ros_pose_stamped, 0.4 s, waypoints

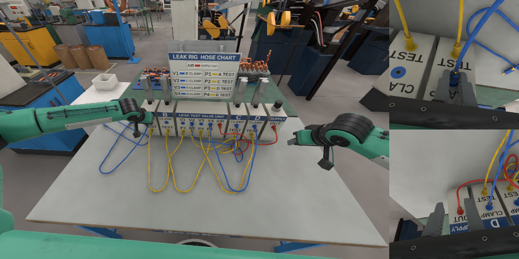R 532 -379 1014, 50 0 -86, -1 100 0, 34. L 683 294 940, 53 -1 -85, 1 100 0, 15. Base. Camera 137 5 1463, 70 5 -71, 7 -100 0
right_pose: {position: {x: 0.5320, y: -0.3785, z: 1.0137}, orientation: {x: -0.003, y: 0.965, z: 0.001, w: 0.261}}
right_gripper: {position: 0.0338}
left_pose: {position: {x: 0.6831, y: 0.2945, z: 0.9399}, orientation: {x: 0.003, y: 0.962, z: -0.002, w: 0.274}}
left_gripper: {position: 0.0150}
base: {forward: 0.0000, left: 0.0000, turn_left: 0.000}

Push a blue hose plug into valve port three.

right_pose: {position: {x: 0.5318, y: -0.3785, z: 1.0138}, orientation: {x: -0.003, y: 0.965, z: 0.001, w: 0.261}}
left_pose: {position: {x: 0.6828, y: 0.2947, z: 0.9414}, orientation: {x: 0.004, y: 0.962, z: -0.002, w: 0.274}}
left_gripper: {position: 0.0306}
